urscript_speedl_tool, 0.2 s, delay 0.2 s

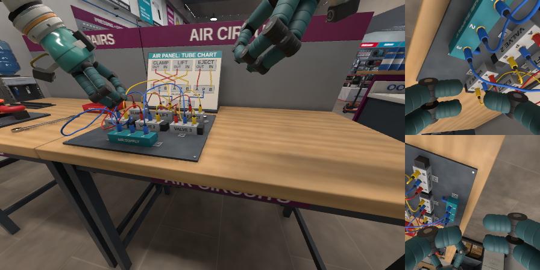R 57 -9 236, -53 83 20, 7 27 -96, 20, tips 0 -19 129, 12 18 131, -12 17 131. L -195 66 339, 46 82 35, -30 -23 93, 20, tips 0 19 129, 12 -18 130, -12 -18 131. Base. Head 0 26. Camera 1059, 0 43 90, 100 0 0

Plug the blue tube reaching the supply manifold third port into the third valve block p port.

speedl(in_tool([0.153, 0.095, -0.104, -0.30, 0.35, -0.26]), a=5) # right
rq_move(215) # right
set_thumb([0.000, 0.000, 0.000]) # right
set_index([0.000, 0.000, 0.000]) # right
set_middle([0.000, 0.000, 0.000]) # right
speedl(in_tool([0.020, -0.148, -0.139, 0.43, 0.28, 0.66]), a=5) # left
rq_move(214) # left
set_thumb([0.000, 0.000, 0.000]) # left
set_index([0.000, 0.000, 0.000]) # left
set_middle([0.000, 0.000, 0.000]) # left
set_base([0.000, 0.000, 0.00])
set_head([0.00, 0.00])
